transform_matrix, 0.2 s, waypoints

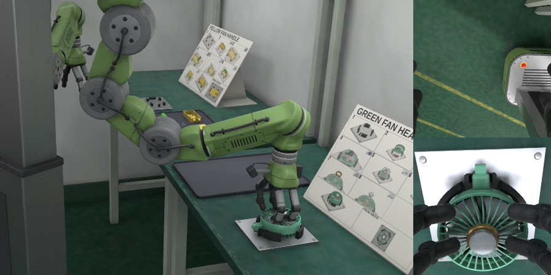R 302 -484 49, -6 4 -100, 50 86 0, 45, tips 19 -31 131, 18 31 130, -18 30 130, -18 -30 130. L 406 426 156, 0 0 -100, 0 -100 0, 126, tips 18 74 147, 18 -74 147, -18 -74 147, -18 74 147. Base. Camera -843 -1190 745, 73 59 -35, 64 -76 5
right matrix: -0.862 0.504 -0.057 0.302 0.503 0.864 0.035 -0.484 0.067 0.002 -0.998 0.049; gripper: 0.045; thumb: 0.019 -0.031 0.131; index: 0.018 0.031 0.130; middle: -0.018 0.030 0.130; ring: -0.018 -0.030 0.130
left matrix: 1.000 0.000 -0.002 0.406 0.000 -1.000 0.000 0.426 -0.002 0.000 -1.000 0.156; gripper: 0.126; thumb: 0.018 0.074 0.147; index: 0.018 -0.074 0.147; middle: -0.018 -0.074 0.147; ring: -0.018 0.074 0.147
base: 0.000 0.000 0.000

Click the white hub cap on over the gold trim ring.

right matrix: -0.862 0.504 -0.057 0.302 0.503 0.864 0.034 -0.485 0.067 0.001 -0.998 0.063; gripper: 0.047; thumb: 0.019 -0.032 0.131; middle: -0.018 0.031 0.131; ring: -0.018 -0.032 0.131
left matrix: 1.000 0.000 -0.002 0.406 0.000 -1.000 -0.002 0.425 -0.002 0.002 -1.000 0.156
